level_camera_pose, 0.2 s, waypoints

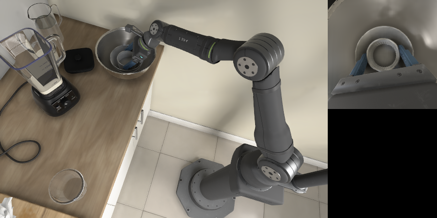R -85 783 631, -62 78 -1, -1 0 100, 89. Camera 848, 10 89 44, 99 -11 0
R479696408438578499499500600089

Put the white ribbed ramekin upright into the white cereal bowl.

R478696408438578499499500600104
